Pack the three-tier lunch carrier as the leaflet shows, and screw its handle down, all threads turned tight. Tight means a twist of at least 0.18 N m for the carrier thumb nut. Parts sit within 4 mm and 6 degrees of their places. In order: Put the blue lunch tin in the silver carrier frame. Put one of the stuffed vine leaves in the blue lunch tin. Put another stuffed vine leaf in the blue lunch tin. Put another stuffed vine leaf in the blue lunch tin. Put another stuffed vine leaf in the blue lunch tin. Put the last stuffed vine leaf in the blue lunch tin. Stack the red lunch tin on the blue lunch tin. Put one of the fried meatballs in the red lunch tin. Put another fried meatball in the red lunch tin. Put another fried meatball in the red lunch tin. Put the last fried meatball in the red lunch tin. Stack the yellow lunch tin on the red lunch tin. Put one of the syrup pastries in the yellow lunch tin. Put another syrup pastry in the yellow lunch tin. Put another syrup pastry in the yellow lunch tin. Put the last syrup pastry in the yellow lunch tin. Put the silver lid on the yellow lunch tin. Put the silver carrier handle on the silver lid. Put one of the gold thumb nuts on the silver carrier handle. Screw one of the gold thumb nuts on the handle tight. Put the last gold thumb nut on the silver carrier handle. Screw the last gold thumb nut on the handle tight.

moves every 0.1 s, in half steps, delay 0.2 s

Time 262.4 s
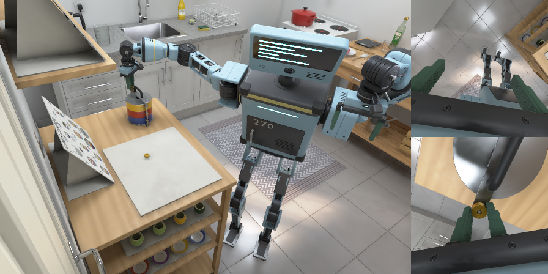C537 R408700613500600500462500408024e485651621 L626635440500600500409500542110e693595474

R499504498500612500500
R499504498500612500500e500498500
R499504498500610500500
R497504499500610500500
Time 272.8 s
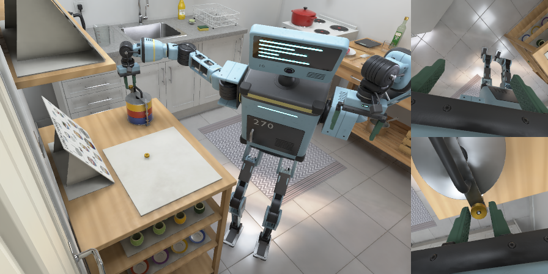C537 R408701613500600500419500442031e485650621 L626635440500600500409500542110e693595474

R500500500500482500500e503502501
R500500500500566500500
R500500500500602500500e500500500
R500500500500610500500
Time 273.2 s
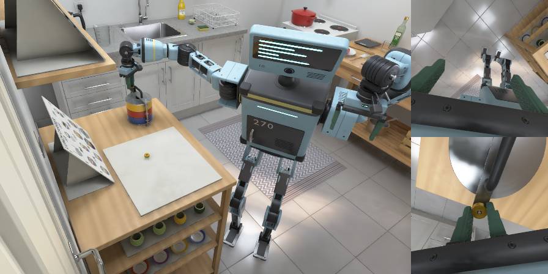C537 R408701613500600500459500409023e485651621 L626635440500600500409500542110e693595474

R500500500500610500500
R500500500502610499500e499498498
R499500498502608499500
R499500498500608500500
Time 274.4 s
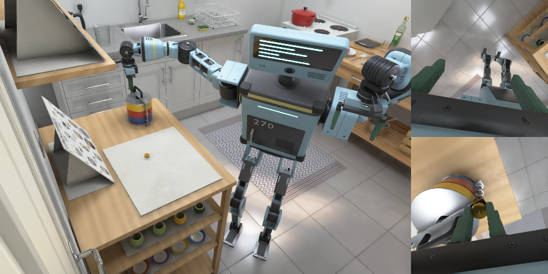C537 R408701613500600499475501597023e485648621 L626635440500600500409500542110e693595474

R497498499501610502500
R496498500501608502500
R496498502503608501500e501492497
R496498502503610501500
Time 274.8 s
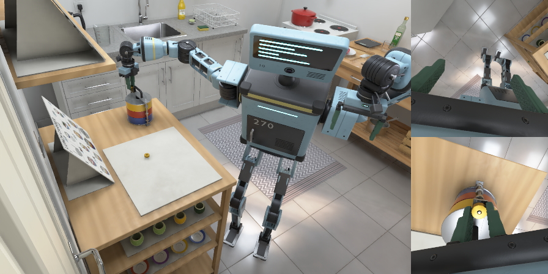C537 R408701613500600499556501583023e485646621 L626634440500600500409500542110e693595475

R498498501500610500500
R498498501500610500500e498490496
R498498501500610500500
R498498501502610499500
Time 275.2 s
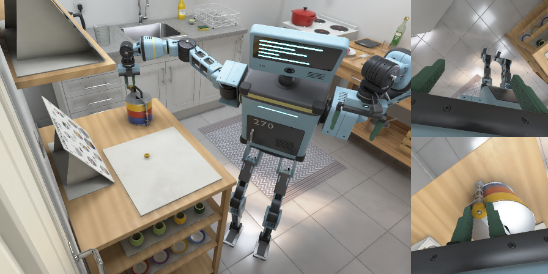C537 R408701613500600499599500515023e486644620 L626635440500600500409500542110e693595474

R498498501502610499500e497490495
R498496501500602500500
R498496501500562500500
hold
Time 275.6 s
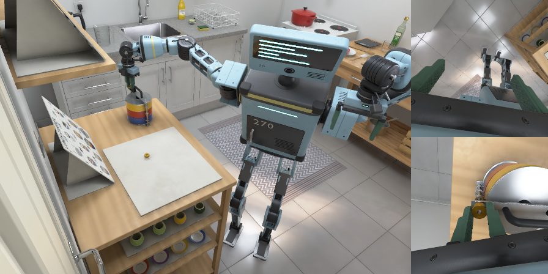C537 R408701613500600500577500436023e485641619 L626634440500600500409500542110e693595475

R498496501500504500500
hold
hold
R500496500500452500510
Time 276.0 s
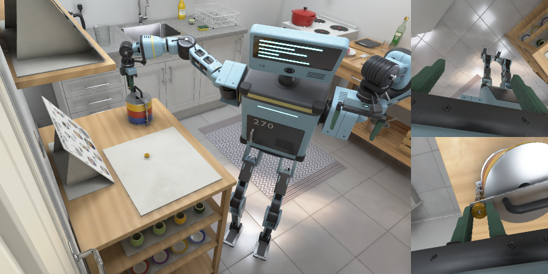C537 R408701613500600499556499417023e485640619 L626635440500600500409500542110e693595475

R500496500500406500508e503512505
R498498501500390500500
R500502500500390500500
R502502499500390500500e503514505
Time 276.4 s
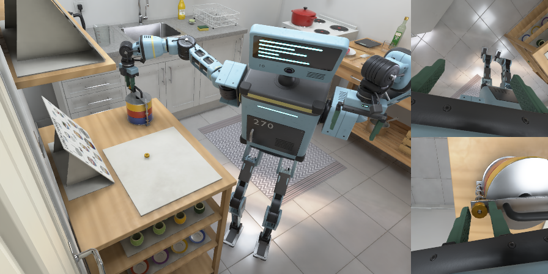C537 R408701613500600499581500441031e485641619 L626635440500600500409500542110e693595475

R500500500500390500500
R500500500500392500500
R500500500500392500500e499512503
R500500500498390501500
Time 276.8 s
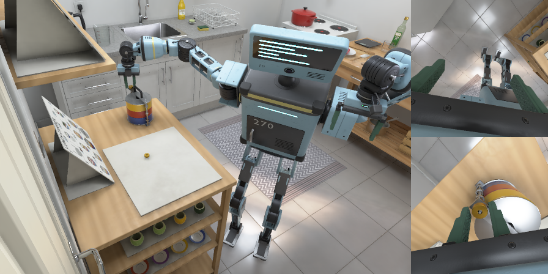C537 R408701613500600499598500521031e485644620 L626635440500600500409500542110e693595474

R500500500498390501500
R501500502500392500500e501508502
R500500500500392500500
R500500500500390500500e498512501
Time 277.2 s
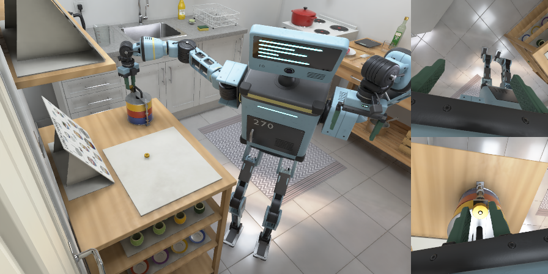C537 R408701613500600499550501587031e485646620 L626635440500600500409500542110e693595474

R500500500500390500500
R500500500498392501500
R500500500500392500500e501508502
R500500500500390500500
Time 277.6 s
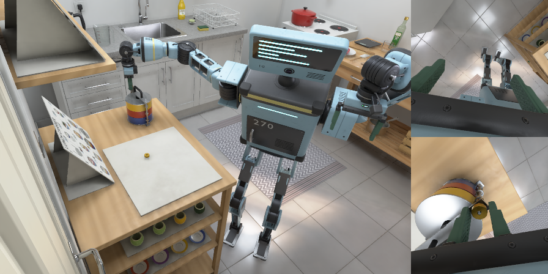C537 R408701613500600499469501595031e485648621 L626635440500600500409500542110e693595474

R500500500500390500500
R500500500500392500500e498506501
R500500500500392500500
R500500500500390500500
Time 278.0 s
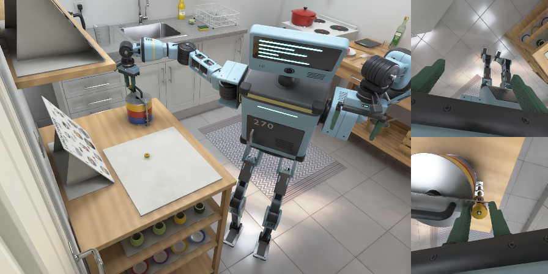C537 R408701613500600500409500541031e485649621 L626635440500600500409500542110e693595474

R500500500499390498500e497510499
R500500500499392498500
R500502500498392501500
R500500500500390500500
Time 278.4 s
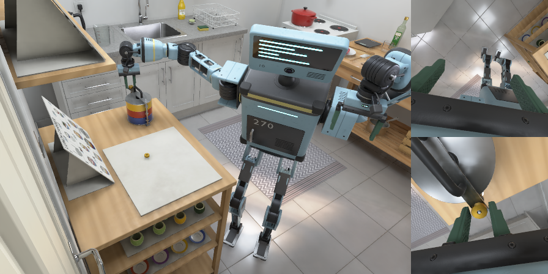C537 R408701613500600500408500460031e485651621 L626635440500600500409500542110e693595474

R500500500500406500469e500506500
R500500500500484500500
R500500500500566500500
R500500500500602500500e497498499
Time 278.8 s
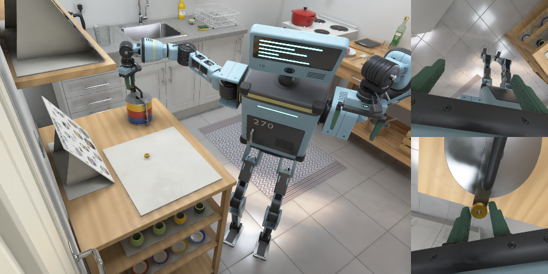C537 R408701613500600500464500407030e485651621 L626635440500600500409500542110e693595474

R500500500500610500500
R500500500500610500500
R500500500502610499500e499498498
R500500500502608499500
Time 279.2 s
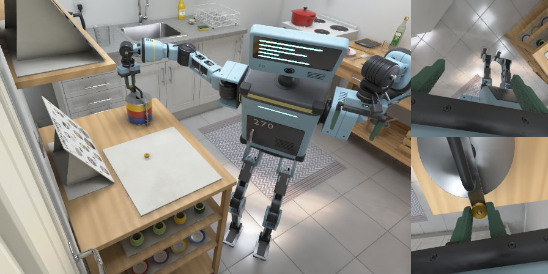C537 R408701613500600500415500447024e485651621 L626634440500600500409500542110e693595475

R499500498500608500500
R499500498500610500500e499496498
R499498498500610500500
R499498498500610500500
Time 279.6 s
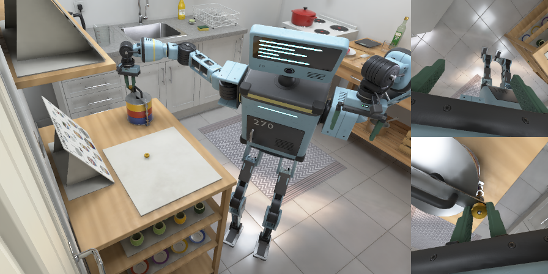C537 R408701613500600500404500527024e485649621 L626635440500600500409500542110e693595474

R498498501500610500500e497496499
R498498501500608500500
R497498499500608500500
R497498499500610500500e499494498
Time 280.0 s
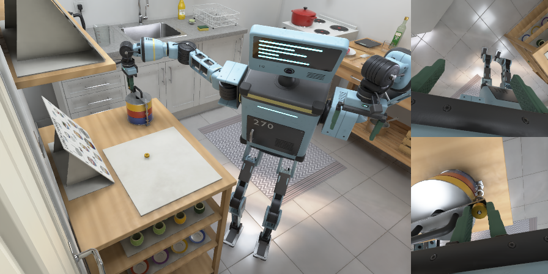C537 R408701613500600499456501590024e485648621 L626634440500600500409500542110e693595475

R497498499500610500500
R498498501500610500500
R498498501502610499500e501492497
R498498501502608499500
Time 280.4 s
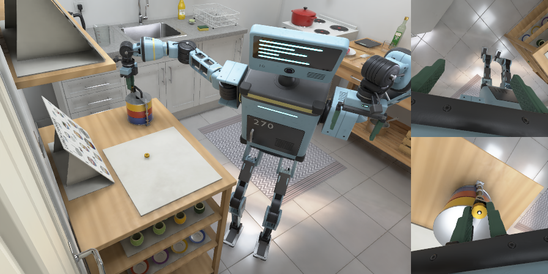C537 R408701613500600499537501593024e485647621 L626635440500600500409500542110e693595474

R498498501503608501500
R498498501503610501500e502492499
R498498501500610500500
R498498501500610500500
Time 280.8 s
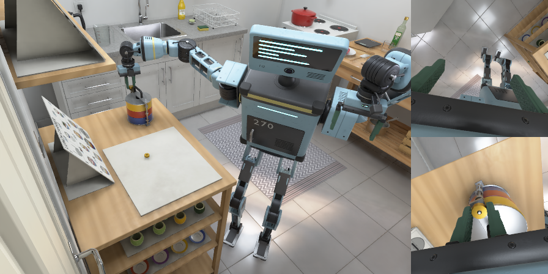C537 R408701613500600499594501535024e486644620 L626635440500600500409500542110e693595474

R498496501500610500500
R498496501500608500500e497490495
R498496501502602499500
R498496501500564500500
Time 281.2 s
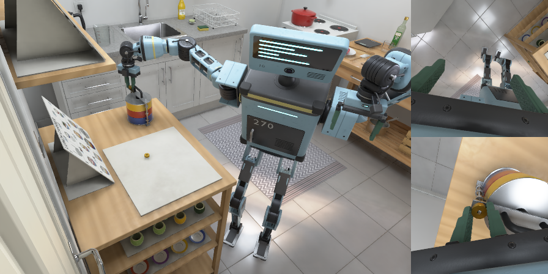C537 R408701613500600499589500454024e486642619 L626635440500600500409500542110e693595474

hold
hold
R498496501500500500500
hold
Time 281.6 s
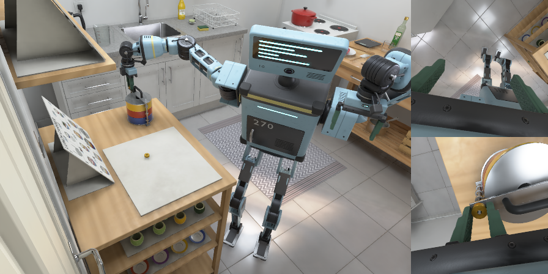C537 R408701613500600500557500418024e485641619 L626634440500600500409500542110e693595474

R498496501501492502510
R498496501501454502507
R500498500500412500500e501514506
R500500500499394498500
R500502500500390500500
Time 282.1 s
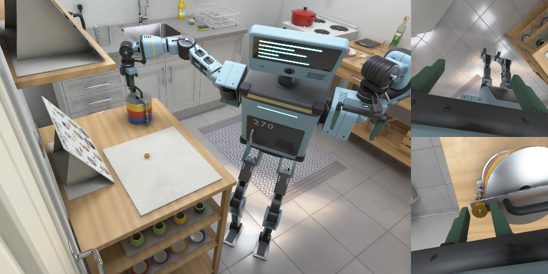C537 R408701613499600500568500427031e485640619 L626635440500600500409500542110e693595474

R502502499500390500500e498514505
R500500500500390500500
R500500500500392500500
R500500500500392500500e499512503
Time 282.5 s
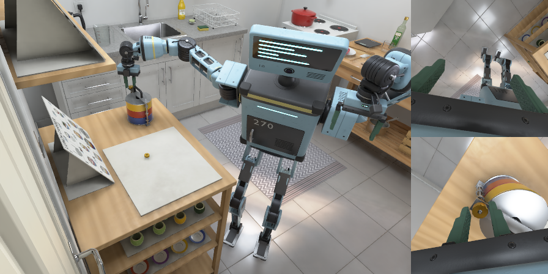C537 R408701613500600500600500500031e485644620 L626635440500600500409500542110e693595474

R500500500499390498500
R500500500499390498500
R501500502500392500500e501510502
R500500500498392501500
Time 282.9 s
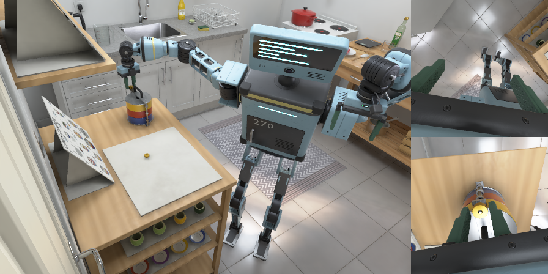C537 R408701613500600499567500574031e485646620 L626635440500600500409500542110e693595474

R500500500498390501500
R500500500500390500500
R500500500500392500500e499510503
R500500500500392500500
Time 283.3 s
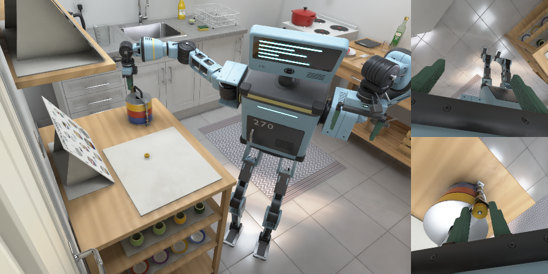C537 R408701613500600499490501599031e485647620 L626635440500600500409500542110e693595474

R500500500500390500500
R500500500499390498500e499508498
R500500500497392499500
R500502500498392501500
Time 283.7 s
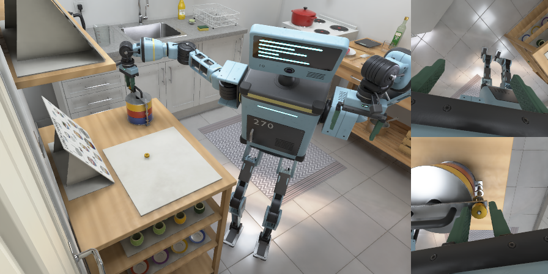C537 R408701613500600500419500559031e485649621 L626635440500600500409500542110e693595474

R501500502500390500500e501506502
R500500500500390500500
R499500498500392500500
R500500500500392500500e498506501
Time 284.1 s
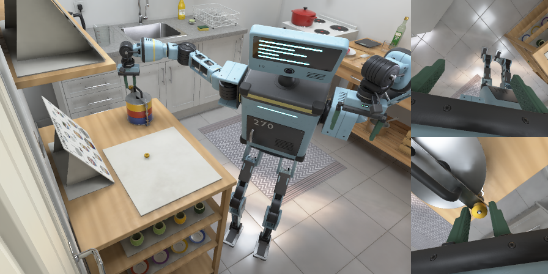C537 R408701614500600500402500480031e485650621 L626635440500600500409500542110e693595474

R500500500499390498500
R500500500500406500492
R500500500500484500500
R500500500500566500492e500500500
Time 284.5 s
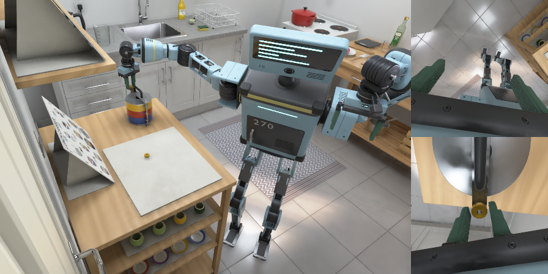C537 R408701613500600500449500414031e485651621 L626635440500600500409500542110e693595474

R500500500500602500500
R500500500500608500500e500500500
R500500500502610499492
R500500500502610499500
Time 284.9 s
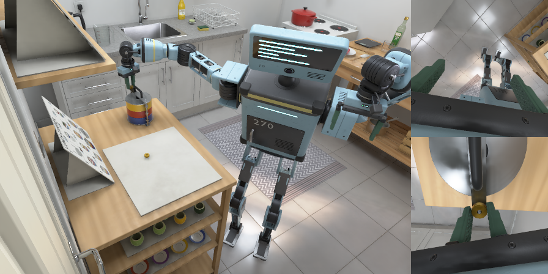C537 R408701613500600500428500431025e485651621 L626634440500600500409500542110e693595475

R500500500500610500500e500498500
R500500500500610500500
R499500498502608499500
R499498498502608499500e499496498
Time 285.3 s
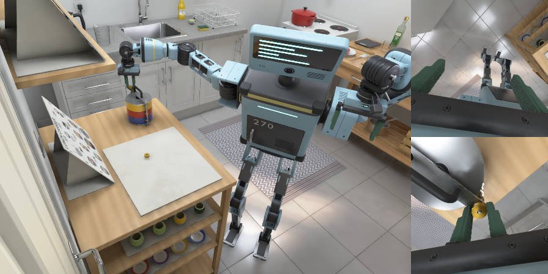C537 R408701614501600500400501507024e485650621 L626635440500600500409500542110e693595474

R499498498500610500500
R497498499501610502500
R497498499501610502500e502496499
R497498499501610502500
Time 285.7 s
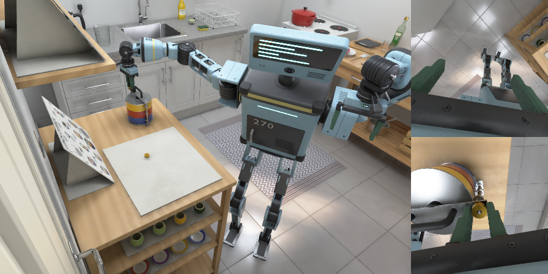C537 R408701613501600499438501579024e485649621 L626634440500600500409500542110e693595475

R497498499501608502500
R498498501500608500500e500494500
R498498501500610500500
R498498501503610501500
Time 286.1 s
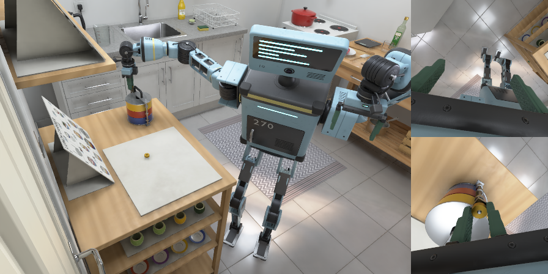C537 R408701613501600499517501599024e485647621 L626634440500600500409500542110e693595474

R498498501503610501500e499492498
R498498501502610499500
R498498501500610500500
R498498501501608502500e499488498
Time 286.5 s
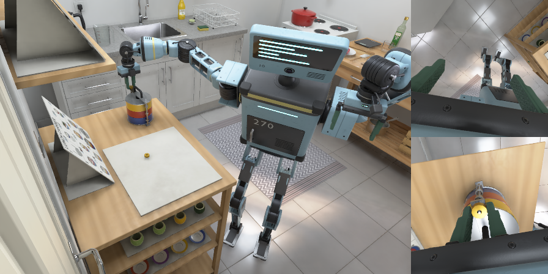C537 R408701613500600499585500553024e485645620 L626635440500600500409500542110e693595474

R498498501503608501500
R498496501500610500500e498490496
R497498499500610500500
R497498499500594500510
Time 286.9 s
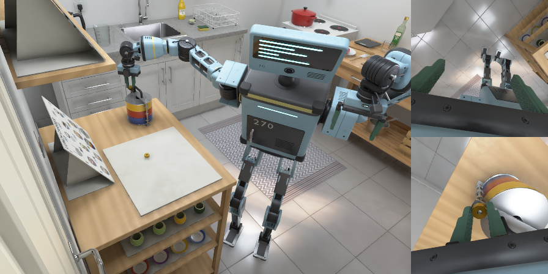C537 R408701613500600500596500473024e485643620 L626634440500600500409500542110e693595474

R497498499500518500508e502500499
R500498500500436500500
R500500500500398500500
R501500502500390500500e500514504
